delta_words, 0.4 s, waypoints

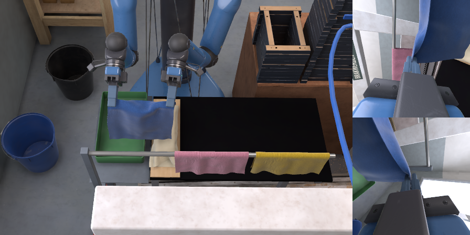R -210 1207 807, -4 41 -91, -2 -91 -41, 6. L -6 1211 810, -14 40 -91, 6 92 39, 2. Base. Camera 1542, 1 85 53, 100 -1 0

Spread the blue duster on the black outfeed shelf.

R right 42 down 4 near 10 tipaway 1 ccw 2 close 1 L right 42 down 1 near 10 tipaway 1 ccw 1 close 2 B500500500
